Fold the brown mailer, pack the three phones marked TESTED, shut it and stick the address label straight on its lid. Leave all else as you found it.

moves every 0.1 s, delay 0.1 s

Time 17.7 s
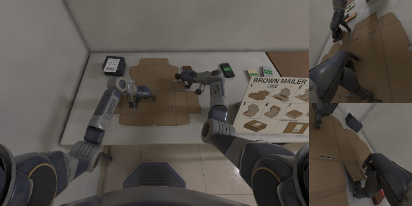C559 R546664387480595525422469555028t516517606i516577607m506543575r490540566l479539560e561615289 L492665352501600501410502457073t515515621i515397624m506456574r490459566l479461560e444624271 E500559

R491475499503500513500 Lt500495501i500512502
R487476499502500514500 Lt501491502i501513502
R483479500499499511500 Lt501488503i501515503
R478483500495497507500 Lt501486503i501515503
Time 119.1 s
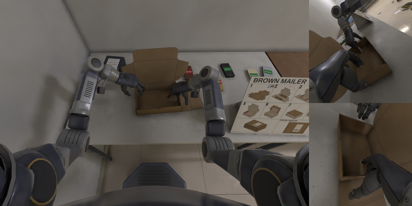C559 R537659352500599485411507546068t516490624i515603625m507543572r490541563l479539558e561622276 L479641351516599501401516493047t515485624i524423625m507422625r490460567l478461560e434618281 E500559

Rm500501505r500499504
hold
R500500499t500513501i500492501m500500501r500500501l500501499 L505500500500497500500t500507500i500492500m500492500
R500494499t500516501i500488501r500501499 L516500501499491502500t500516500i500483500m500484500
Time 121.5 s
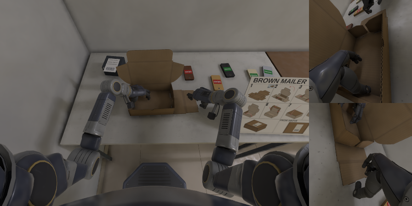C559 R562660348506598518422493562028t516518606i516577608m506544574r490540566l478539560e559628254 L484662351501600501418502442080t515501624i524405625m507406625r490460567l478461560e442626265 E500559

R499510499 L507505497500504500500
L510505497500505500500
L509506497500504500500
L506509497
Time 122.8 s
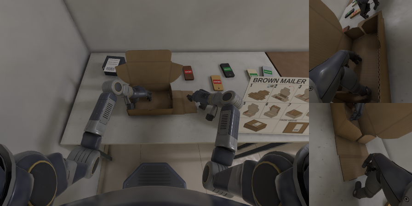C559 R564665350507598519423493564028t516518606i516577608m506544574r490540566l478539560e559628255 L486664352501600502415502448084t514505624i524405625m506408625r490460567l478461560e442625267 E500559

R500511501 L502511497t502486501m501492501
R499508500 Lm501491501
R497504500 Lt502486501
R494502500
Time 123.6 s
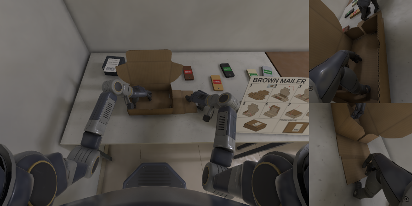C559 R562668351507598520424492564028t514517607i516576607m506544574r490540566l478539560e559628254 L486664352501600502415502448080t514499624i524405625m507403626r490460567l478461560e442625267 E500559

R497496500500500502500 Lt503492502
R497492499501500504500t503501500 Lt503492501m500498500
R497490499502500506500 Lt502495501m500497500
R496488499503500508500t504501499 Lt501493501i500504501m500502500r500500498l501500499
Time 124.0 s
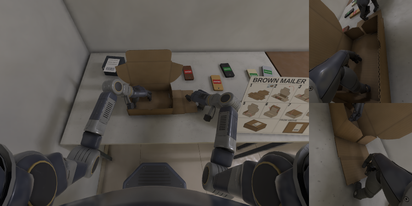C559 R561666350503598521424489564029t514516607i516577608m506544574r490540566l478539560e559628254 L486663352501600501415501448079t515499625i524405625m507404626r490460567l478461560e442625267 E500559

R495486499503500511500t504502499 Lt501486501i499508501m500506500r500500497l501500497
R493485499504500513500t504502498 Lt501480500i499510501m500509500r500500497
R492487499503500511500 Lt502479500m500509500r500500497l501500497
R492493499501500506500t504503498 Lt502479500r500500497l501499497
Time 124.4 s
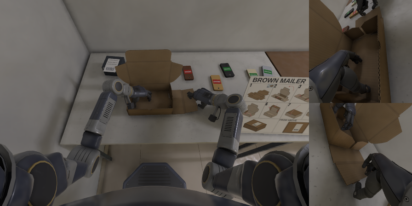C559 R560660350488596526427473563029t515516607i516577608m506544574r490540566l478539560e558628254 L486664352500600501415501448074t514499625i523410626m506409625r490460564l479461557e442625268 E500559

Rt505502499 Lt502487500i500503500r500500497
R495501499500500501500 Lt502495500i500499500m500498500r500500497l500500498
Rt504501499 Lt502500500i501497499m500496500r500500497l500500498
Rt504501499 Lt503502500i501496499m500495500
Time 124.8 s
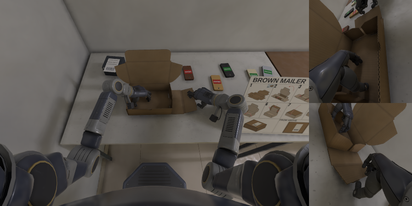C559 R560659350485595527428470563027t516518606i516577608m506544574r490540566l478539560e559628254 L486663352500600501415501448064t513492625i523414626m506412625r490460560l479460554e442625268 E500559

R495498500500500503500 Lt503504500i501494499m500496500r500499499l500499499
R493492501502500507500 Lt503505500i500496500r499498500l500499501
R491488500503500511500 Lm500496500r499499502l500500502
R489487500503500513500t502500499 Lt503505500r500500503l500500503
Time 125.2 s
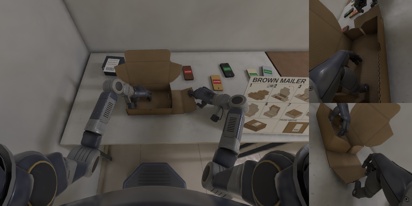C559 R558657351478593529431464562027t518518606i516577608m506544574r490540566l478539560e558628254 L486664352500600501415500448070t512494624i524407625m506410625r490459559l479459553e441625268 E500559

R489488500501500512500t498499500 Li500499500r500500503l500501503
R486489499497498509500t497498501 Lr500500502
R482491499495497507500 Lm500498501r500500502l501501502
R478494501494496506500t498499500
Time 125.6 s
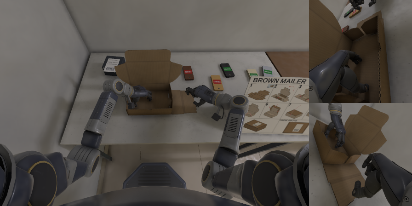C559 R552651350463589527436454562027t517518606i516577608m506544574r490540566l478539560e559628254 L487664352500600501415500448071t512494624i524407626m506408625r490459562l478460556e442625268 E500559

R475499501495496505500t499500500 Lt503506501
R474503500496497504500 Lr500500501l500500501
R478504500
R488502500 Lm500498500
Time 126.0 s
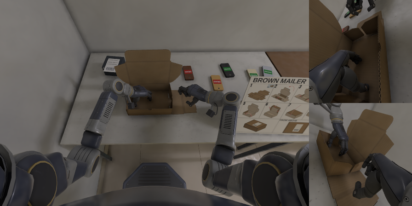C559 R542652350455588519436454562028t516517607i516577608m506544574r490540566l478539560e559628256 L487663352500600501415501448072t512494625i524406626m506408625r490459564l479461558e442625268 E500559

R496500500500500500500
R499500499
Lt503506499
R505499500500500497500
R516497501500500490500
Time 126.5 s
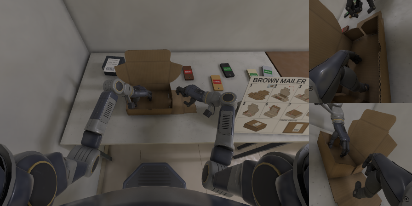C559 R540652350456588519436454562028t516517607i516577608m506544574r490540566l478539560e559628255 L487663352500600501415500448073t512495625i524406626m506407625r490459564l479461558e442625268 E500559

R525496501500501485500
R529497500500501483500
R529499500500501482500
R527504501500501482500
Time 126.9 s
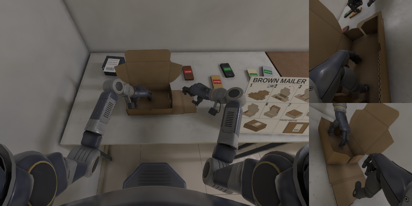C559 R552651350476595519428470563028t516517607i516577608m506544574r490540566l478539560e560628257 L487663352500600501415501448073t512495624i524406626m506407625r490459564l479461558e442625268 E500559

R523511500500501482500
R517520500500501482500
R510525500500501486500
R504526500500501492500
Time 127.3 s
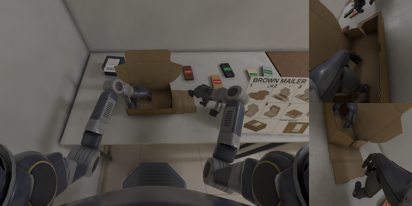C559 R563658351502598519424489564028t516517607i516577608m506544574r490540566l478539560e560628257 L487663352500600501415501448073t512495624i524406626m506407625r490459564l479461558e442625268 E500559

R500524500
R497519499
R497513499
R497507500
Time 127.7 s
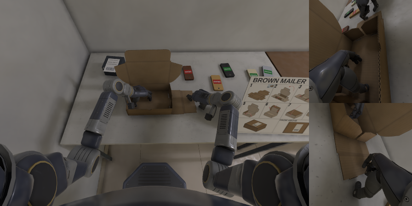C559 R563667351507598519424493564028t516517607i516577608m506544574r490540566l478539560e559628255 L487663352500600501415501448073t512495624i524406626m506407625r490459564l479461558e442625268 E500559

R496504500
R494502499
R492502499
R493502499
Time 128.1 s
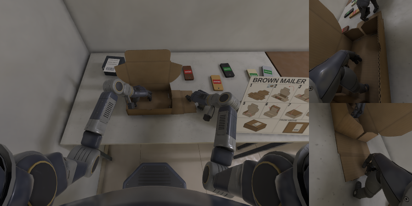C559 R562668351507598520424492565027t515517607i516576607m506544574r490540566l478539560e559628254 L487664352500600501415501448073t512495624i524406626m506407625r490459564l479461558e442625268 E500559

R494501499
R496499499
R498496499500500502500t501500500
R498492499501500504500
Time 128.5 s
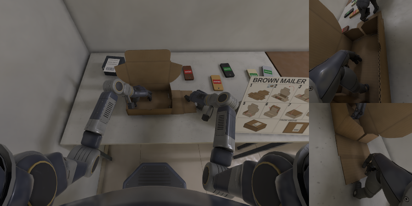C559 R561668351506598519424492564028t515517607i516576608m506544574r490540566l478539560e559628254 L487663352500600501415501448073t512495624i524406626m506407625r490459564l479461558e442625268 E500559

R498489499502500506500
R497488499503500508500
R496487499504500510500t502500499
R495485499504500512500t503501499
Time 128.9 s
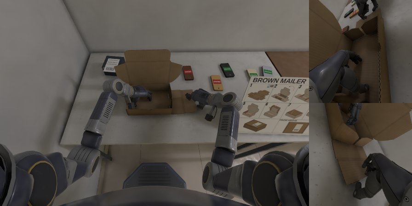C559 R560664351496597523425482564029t515517607i516577608m506544574r490540566l478539560e559628254 L487663352500600501415501448073t512495624i524406626m506407625r490459564l479461558e442625268 E500559

R494487499504500511500
R495493500502500506500
Rt503501499
hold
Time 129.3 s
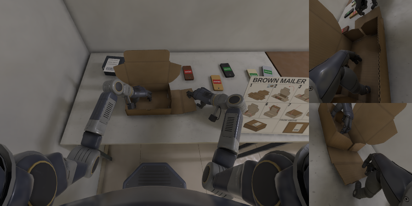C559 R559659351485595527428470563028t516517607i516577608m506544574r490540566l478539560e559628254 L487664352501600501415501448079t514501624i524406626m506407625r490459564l479461558e442625267 E500559

hold
R499499499500501500500t499499500
R500500499
R502505500498500494500t498499501
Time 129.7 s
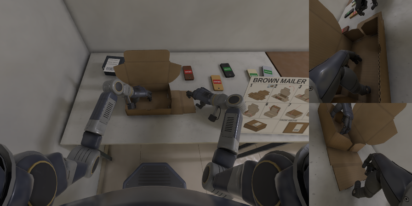C559 R558659351484595527428470563027t518518606i516577608m506544574r490540566l478539560e559628253 L487664352501600501415501448080t515502624i524406626m506407625r490459564l479461558e442625267 E500559

R505510500496500488500t499500500
R505511500495500485500t499500500
R505512500495500485500
R502512500497500490500
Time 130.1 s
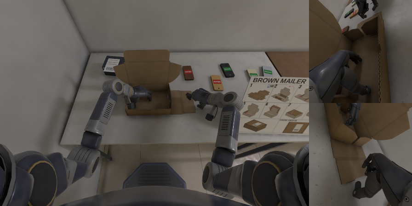C559 R561664350501598521425487564028t516517606i516577608m506544574r490540566l478539560e559628254 L487664352501600501415501448080t515502624i524406626m506407625r490459564l479461558e442625267 E500559

R499513500
R497510499
R497506499
R495503499
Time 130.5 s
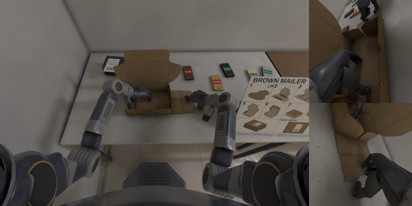C559 R561668350507598520424493565027t516517606i516577608m506544574r490540566l478539560e559628254 L487664352501600501415501448080t515502624i524406626m506407625r490459564l479461558e442625267 E500559

R493502499
R493502499
R495502499
R496500499
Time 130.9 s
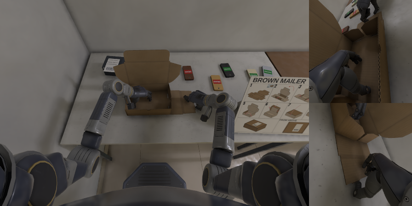C559 R559668350507598520424492565028t515517607i516576607m506544574r490540566l478539560e559629253 L487664352501600501415501448080t515502624i524406626m506407625r490459564l479461558e442625267 E500559

R497497500500499501500t502500500
R497494500501499503500
R497491500501500505500
R497489499502501508500t502501499
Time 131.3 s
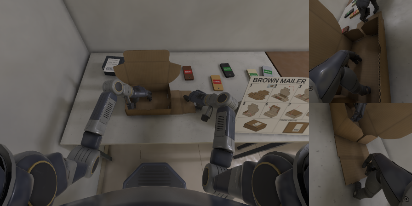C559 R559667350504598520424490564029t515516607i516577608m506544574r490540566l478539560e558629253 L487664352501600501415501448080t515502624i524406626m506408625r490459564l479461558e442625267 E500559

R496487499503500510500
R494486499504500512500t503502499
R493485499504501513500
R493490499503500509500
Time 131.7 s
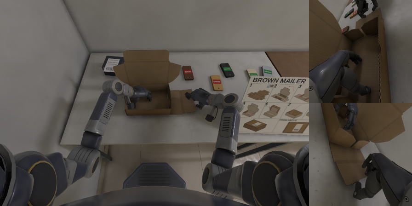C559 R558661350490596525427475564029t514516607i516577608m506544574r490540566l478539560e558629253 L486664352501600502415501448080t514503624i524406626m506408625r490459564l479461558e442625267 E500559

Rt504503498
R495500499500500501500t505503498
R495500500
hold
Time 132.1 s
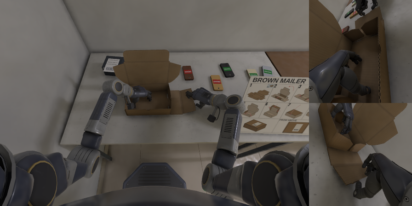C559 R557659350485595527428471563027t515518606i516577608m506544574r490540566l478539560e558629253 L486664352501600502415501448080t514503624i524406626m506408625r490459564l479461558e442625267 E500559

R494500500500500501500
R493495499501500505500t504501499
R491490499503501510500
R489488499503501513500
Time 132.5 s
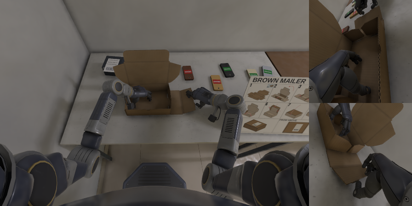C559 R557657350481594528430466563027t516518606i516577608m506544574r490540566l478539560e558629253 L486664352501600502415501448080t514503624i524406626m506408625r490459564l479461558e442625267 E500559

R487488498502500514500t504501499
R484490499499498511500
R481492500496497508500t504499500
R476495500495496507500t504498500
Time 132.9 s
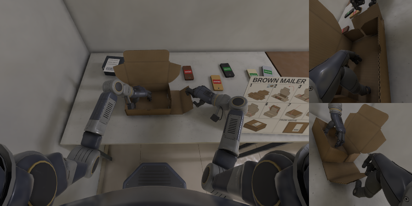C559 R552652350465589529436455562025t517520605i516577608m506544574r490540566l478539560e558629253 L487664352501600502415501448080t514502624i524406626m506408625r490459564l479461558e442625267 E500559

R473500500494495507500t503497501
R471505500495496505500t502496501
R471509500496498503500
R480507500t499496501
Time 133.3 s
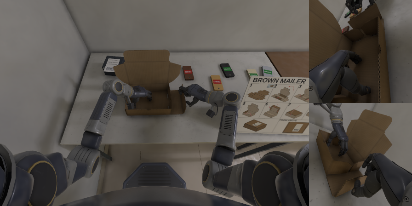C559 R542651350457588519436455562027t520518606i516577608m506544574r490540566l478539560e559628255 L487664352501600501415501448080t514502624i524406626m506408625r490459564l479461558e442625267 E500559

Rt498497500
R498499499501500501500t498498500
Rt498499500
hold
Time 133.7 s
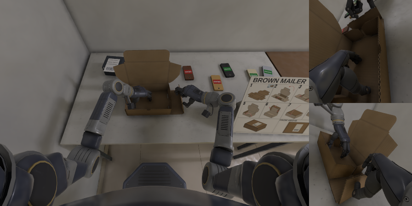C559 R538652350455587519436454562029t517516607i516577608m506544574r490540566l478539560e559628254 L487664352501600501415501448080t515502624i524406626m506408625r490459564l479461558e442625267 E500559

R499501500500500499500t499502500i500497500
R501502499500498497500t500505499i501495500
R502502498499496494500i501495500
R504503498498496492500t501506500i501495500
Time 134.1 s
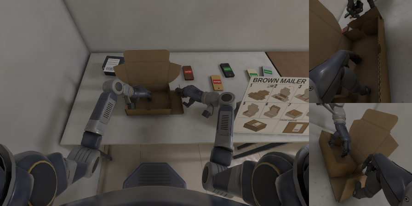C559 R539652349458589518434456561025t516518606i517573608m506544574r490540566l478539560e559628254 L487664352501600501415501448080t515502624i524406626m506408625r490459564l479461558e442625267 E500559

R504503497499495492500t500499500i500495500
R503503497499495492500i500495500
R503503497498495492500i500495500
R503503496498495492500i501495500
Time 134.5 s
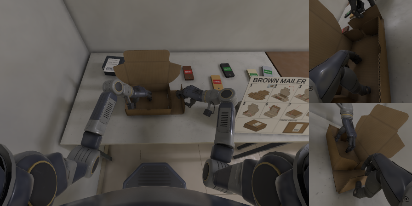C559 R541654348468594513425466556022t515518606i517567608m506544574r490540566l478539560e560628257 L487664352501600501415501448080t515502624i524406626m506408625r490459564l479461558e442625267 E500559

R503503496499496492500i501495500
R503503496499496492500i501495500
R503503497499495492500i501495500
R504503497499495491500i500495500
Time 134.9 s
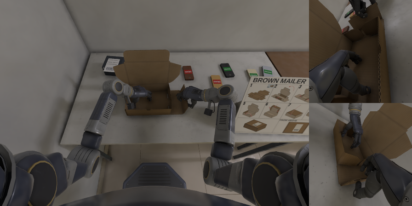C559 R543655346479597509417477551020t515518606i518561608m506544574r490540566l478539560e560628259 L487664351501600501415501448080t515502624i524406626m506408625r490459564l479461558e442625267 E500559

R503503497499496492500i500495500
R502502498499497495500i500495500
Ri501495500
Ri501495499
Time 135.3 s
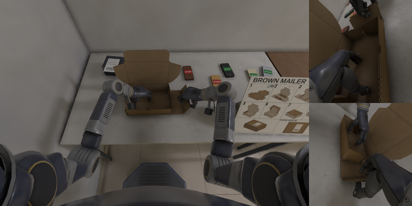C559 R545657345487599507413486547017t516518606i519556608m506544574r490540566l478539560e561627260 L487664351501600501415501448080t515502624i524406626m506408625r490459564l479461558e442625267 E500559

R499500499t500503500i500498499
Rt501507499i501496496m500500497r500500498l501500498
Rt501511497i501493494r500500497
Rt502511497i502492494m500500497r500500497l501500497
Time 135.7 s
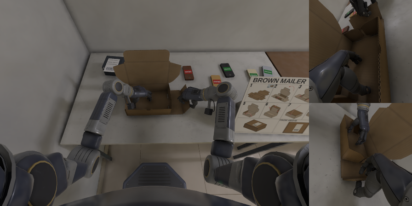C559 R545657345487599507413486547010t516522606i520551606m506544573r490540565l479539559e561627260 L487664351501600501415501448080t515502624i524406626m506408625r490459564l479461558e442625267 E500559

R499498500t501509498i501491497m500500497r500500497
R496488501t502511496i501493498m500500497r500500497l500500498
R491476501i501495500m500500497r500500497l500500498
R484471501499500499500i501495498m500500497r500500497l500500498
